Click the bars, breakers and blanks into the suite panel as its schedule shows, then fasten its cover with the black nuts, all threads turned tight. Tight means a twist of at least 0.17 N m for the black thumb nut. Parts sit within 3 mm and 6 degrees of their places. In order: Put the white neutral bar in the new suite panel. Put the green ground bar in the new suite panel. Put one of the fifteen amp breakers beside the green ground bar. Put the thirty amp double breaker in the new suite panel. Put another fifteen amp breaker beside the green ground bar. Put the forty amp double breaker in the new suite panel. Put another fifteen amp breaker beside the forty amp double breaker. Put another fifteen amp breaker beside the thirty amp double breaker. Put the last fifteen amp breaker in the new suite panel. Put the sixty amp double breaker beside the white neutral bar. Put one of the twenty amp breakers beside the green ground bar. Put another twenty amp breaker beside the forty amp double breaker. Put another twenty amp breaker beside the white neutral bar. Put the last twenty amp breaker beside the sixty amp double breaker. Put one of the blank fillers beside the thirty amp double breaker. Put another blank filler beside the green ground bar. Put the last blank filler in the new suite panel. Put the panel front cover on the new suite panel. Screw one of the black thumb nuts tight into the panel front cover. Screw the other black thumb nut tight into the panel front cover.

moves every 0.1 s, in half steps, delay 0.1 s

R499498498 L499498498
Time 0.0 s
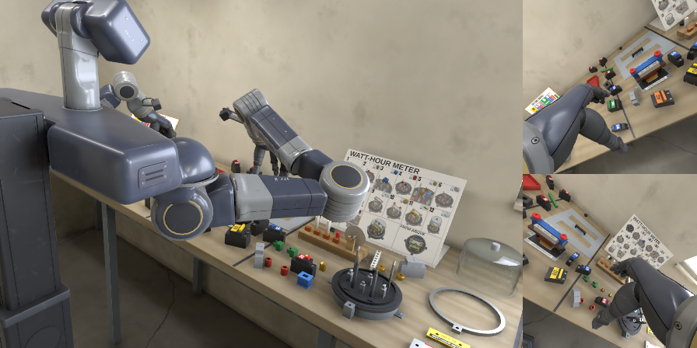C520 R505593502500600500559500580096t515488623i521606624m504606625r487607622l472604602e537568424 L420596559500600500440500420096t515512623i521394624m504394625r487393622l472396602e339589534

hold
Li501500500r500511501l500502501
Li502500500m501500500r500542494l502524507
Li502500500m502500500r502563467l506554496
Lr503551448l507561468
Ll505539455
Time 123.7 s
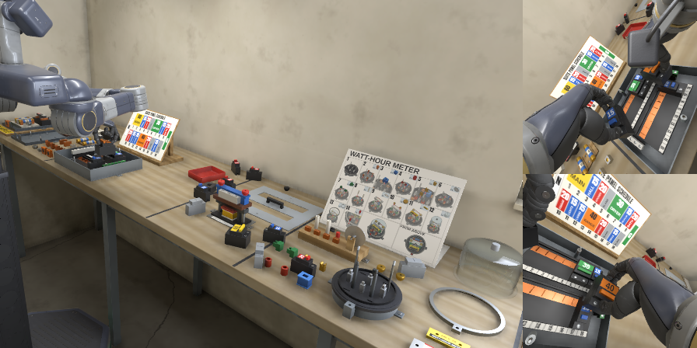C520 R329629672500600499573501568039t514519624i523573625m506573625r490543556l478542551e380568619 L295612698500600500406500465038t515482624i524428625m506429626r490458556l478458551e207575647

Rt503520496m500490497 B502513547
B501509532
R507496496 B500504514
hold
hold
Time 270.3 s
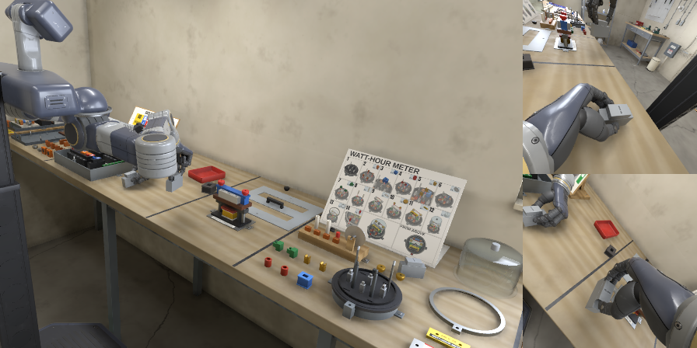C520 R429623574500600499532501595039t515517624i523571625m506570625r489543556l478542551e437573472 L374655631449561440424501565019t514473624i524439626m506438625r489458556l478458551e315599655

L498508501
L498506501
L498504500
L498504500
hold
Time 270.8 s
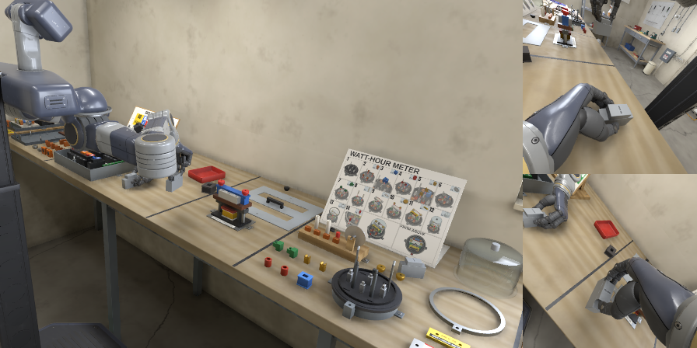C520 R429623574500600499532501595039t515517624i523571625m506570625r489543556l478542551e437573472 L374657632447558438424500565019t514473624i524439626m506438625r489458556l478458551e319601652

hold
Lt502483495i498511496m500507497r500499500
Lt501493499i499505499m500503499
Lt500501500i500499500m500499500r500501500
Lt500502500i500498500m500498500r500501500
Lt500503500i500497500m500497500
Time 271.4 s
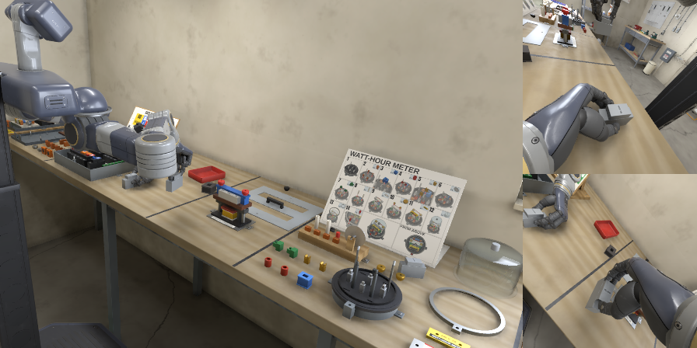C520 R429623574500600499532501595039t515517624i523571625m506570625r489543556l478542551e437573472 L374657632447558438424500565022t515474625i524438626m506437625r490458556l478458551e320601652

Lt500503500i500496500m500496500
Lt500509500i500488500m500490500r500500503l500501503
Lt500516500i500481500m500482500r500501504
Lt500522500i500476499m500476500r500503504l501502506
Lt500517500i500481499m500480500r500501506l501501504
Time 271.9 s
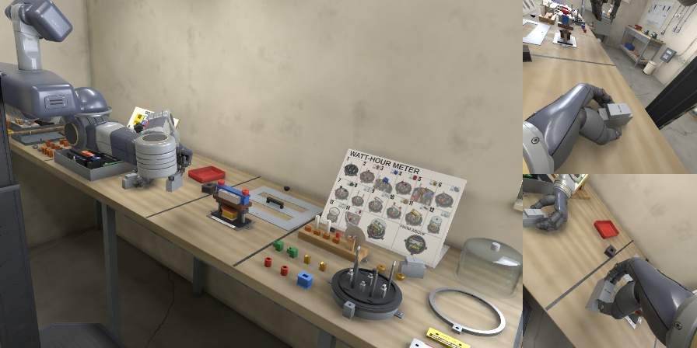C520 R429623574500600499532501595039t515517624i523571625m506570625r489543556l478542551e437573472 L374657632447558438424500565050t515487625i524421626m506421625r490459559l478459553e320601652

Ll500500503
Ri500491499 Ll500500502
Lr500500502l500500502
hold
Le500514494
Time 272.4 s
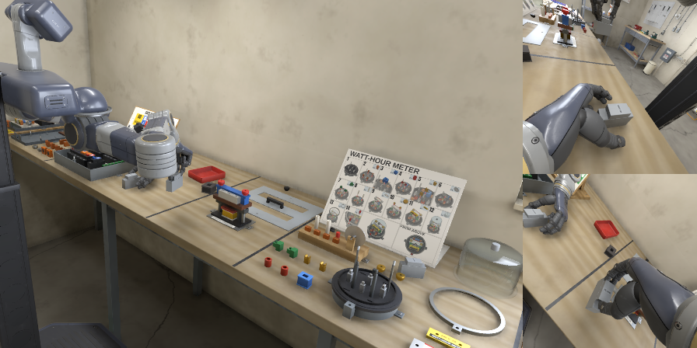C520 R429623574500600499532501595039t515517624i524571626m506570625r489543556l478542551e437573472 L374657632447558438424500565079t515501625i524406625m506406625r490460565l478460558e320601652

Ll501501501e497528489
Le497528487
Le501522490
hold
L497496497
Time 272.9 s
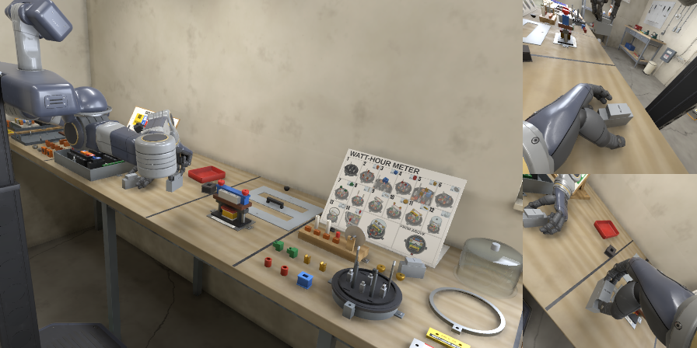C520 R429623574500600499532501595039t515517624i524571626m506570625r489543556l478542551e437573472 L374658632447558438424500565079t515501625i524406625m506406625r490460566l479461560e318607650

L497484497
L496470499502500499500
L495454497508500492500
L495442497516498486500
Rt502522496i498490497 L495438497529494476500
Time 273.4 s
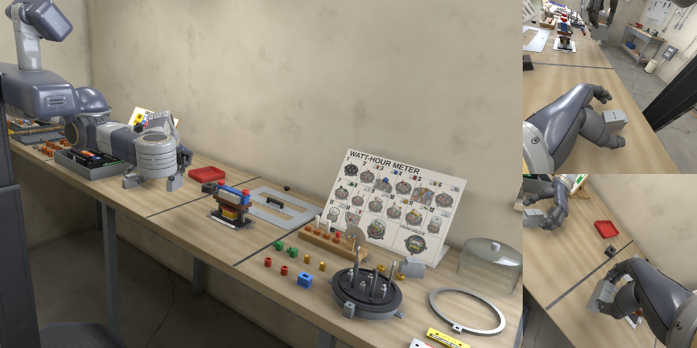C520 R429623574500600499532501595039t515517624i524571626m506570625r489543556l478542551e437573472 L374650631449563441424500565079t515501625i524406625m506406625r490460566l479461560e314605652

L491440494537488470500
L489448493541470469500
L489460493544448472500
L487476493549430479500
L490488491547422485500
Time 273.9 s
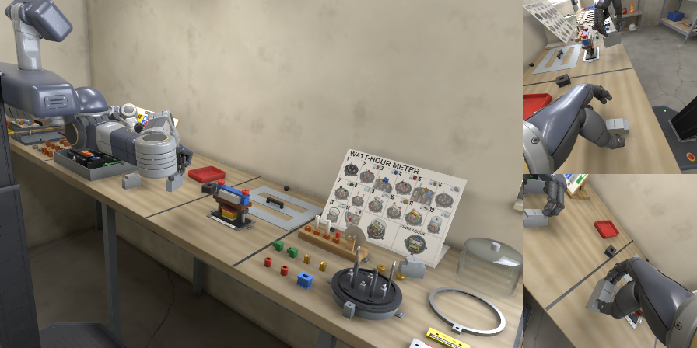C520 R429623574500600499532501595039t516517624i523571625m506570625r489543556l478542551e437573472 L373638632482591462408499539079t515501625i524406625m506406625r490460566l479461560e287601655

L494492490542426490500
L497494489536434497500
L499498489531436502500e510480509
L501498494525426506500e550512515
L503498497519418507500
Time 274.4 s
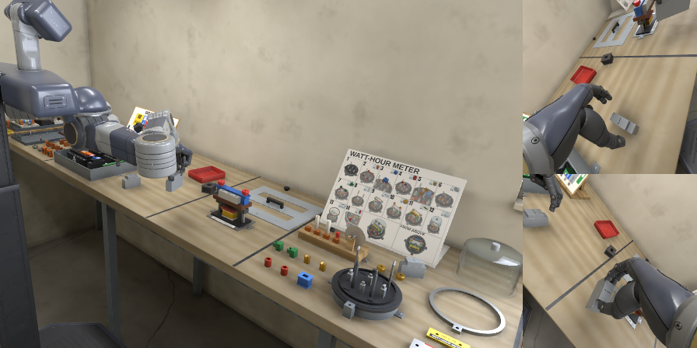C520 R429623574500600499532501595039t516517624i523571625m506570625r489543556l478542551e437573472 L373638630501600492404499474079t515501625i524406625m506406625r490460566l479461560e271594653

L502496500512422503500
L500498500506434501500
L498498500502456500500
L498500500502478500500
L498500501500492502500
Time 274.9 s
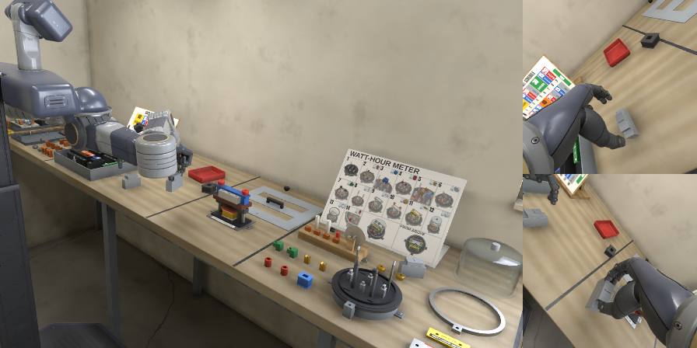C520 R429623574500600499532501595039t516517624i523571625m506570625r489543556l478542551e437573472 L373637631501600500433501426079t515501625i524406625m506406625r490460566l479461560e291599656

L496500499500498502500
hold
hold
L498500500
hold
L498500500
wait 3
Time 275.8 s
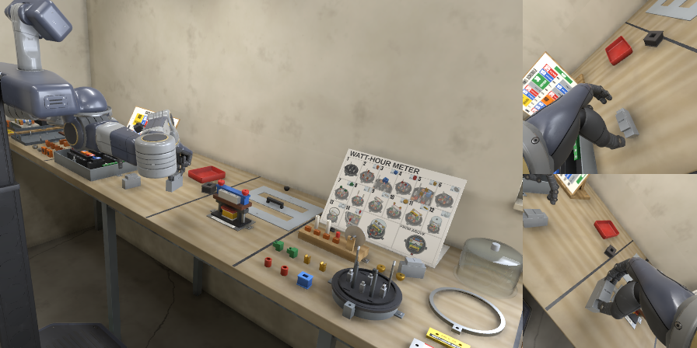C520 R429623574500600499532501595039t516517624i523571625m506570625r489543556l478542551e437573472 L373637631500600500435500424079t515501625i524406625m506406625r490460566l479461560e293600656

hold
L496500499500502500500
L496500501500504500500e491492502
hold
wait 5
L498504500t500496500i500506500m500505500
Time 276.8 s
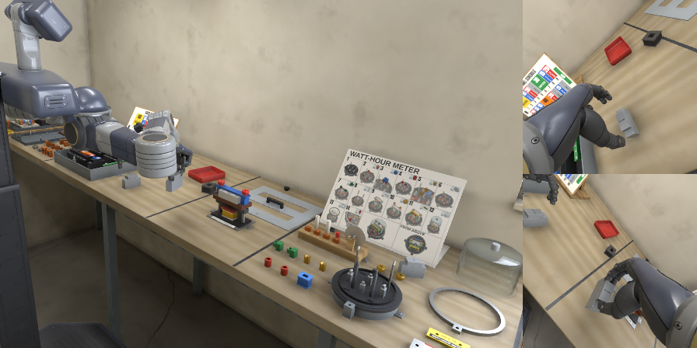C520 R429623574500600499532501595039t516517624i523571625m506570625r489543556l478542551e437573472 L373637631500600500433500426079t515501625i524406625m506406625r490460566l479461560e292599656

L498514500
Rt500522495 L496530499500502500500t500496500i500506500m500505500
L496540499t500496500i500506500m500505500
L498542500t500496500i500506500m500505500
L498538500t500496500i500506500m500505500e493512494
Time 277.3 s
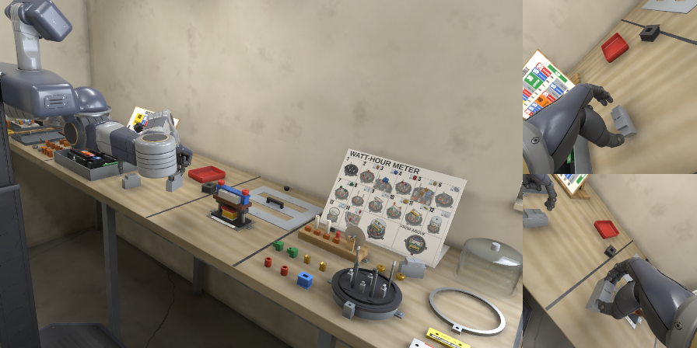C520 R429623574500600499532501595039t515517624i523571625m506570625r489543556l478542551e437573472 L373644631500600500433500426066t515495625i524415625m506413625r490460566l479461560e290602655

L498526500t500496500i500505500m500505500
L499514498t500496500i500505500m500505500
Lt500496500i500505500m500505500
L498500500t500496500i500505500m500505500
Lt500496500i500504500m500505500
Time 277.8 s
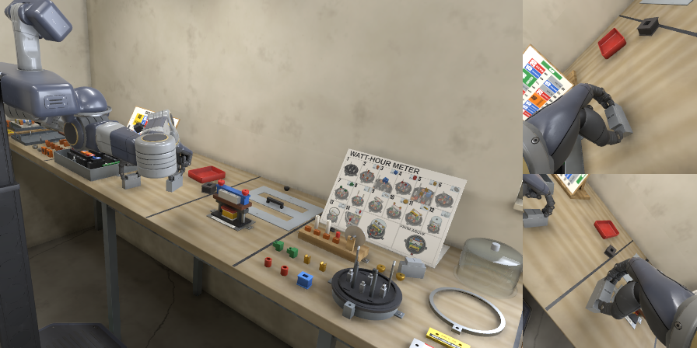C520 R429623574500600499532501595039t515517624i523571625m506570625r489543556l478542551e437573472 L373650631500600500433500426052t515489625i524423625m506420625r490460566l479461560e289604654

Lt500496500i500504500m500505500
Lt500496500i500504500m500505500
Lt500495500i500504500m500505500
Lt500495500i500504500m500505500
Rt502522496i499491498 Lt500500499i500499500m500502500
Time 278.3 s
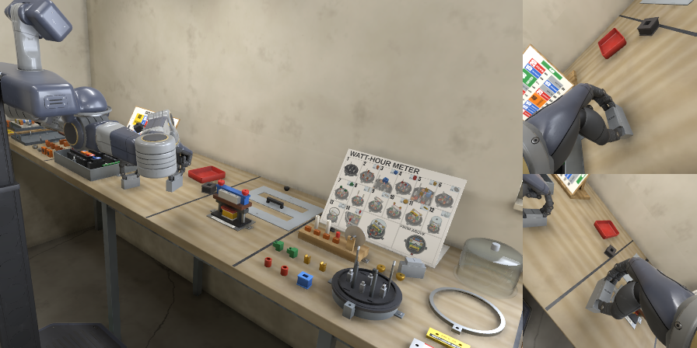C520 R429623574500600499532501595039t515517624i523571625m506570625r489543556l478542551e437573472 L373650631500600500433500426041t515485625i524428625m506428626r490460566l479461560e288604654

Lt501492499i499503500m500503499l500500499
Lt501484498i499506499m500506498r500500497l500500498
Lt501478496i499510498m500509497l501500497
Lr500500497
R496498501 L498498500t501478495i499512497m500511496r500500497l501499497
